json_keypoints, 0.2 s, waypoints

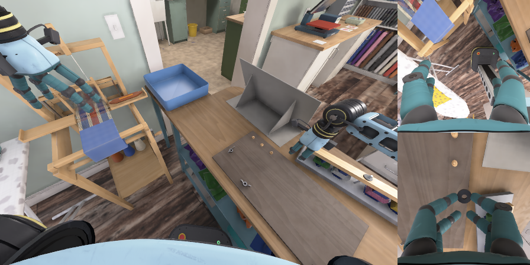R 451 -362 94, 2 -1 -100, 70 -71 2, 20, tips 18 -17 131, 19 19 131, -19 13 129, -19 -13 129. L 362 359 363, 0 0 -100, 0 -100 0, 112, tips 19 66 131, 19 -66 131, -19 -66 131, -19 66 131. Base. Camera 128 8 579, 62 7 -78, 11 -99 0
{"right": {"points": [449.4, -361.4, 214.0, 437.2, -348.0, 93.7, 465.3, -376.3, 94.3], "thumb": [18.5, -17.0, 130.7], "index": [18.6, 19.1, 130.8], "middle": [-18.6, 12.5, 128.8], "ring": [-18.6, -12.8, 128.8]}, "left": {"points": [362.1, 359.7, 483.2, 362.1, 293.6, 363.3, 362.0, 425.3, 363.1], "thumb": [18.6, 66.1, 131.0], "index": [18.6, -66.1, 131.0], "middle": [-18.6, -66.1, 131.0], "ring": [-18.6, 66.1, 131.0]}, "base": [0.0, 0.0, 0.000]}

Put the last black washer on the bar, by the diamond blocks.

{"right": {"points": [462.1, -460.7, 234.0, 452.7, -452.8, 114.0, 471.0, -470.4, 114.1], "thumb": [18.4, -14.2, 130.9], "index": [18.6, 14.0, 129.8], "middle": [-18.6, 16.2, 130.4], "ring": [-18.6, -15.9, 130.4]}, "left": {"points": [362.5, 359.5, 483.1, 362.7, 293.6, 363.1, 362.6, 425.3, 363.1]}, "base": [-0.4, 0.0, 0.000]}
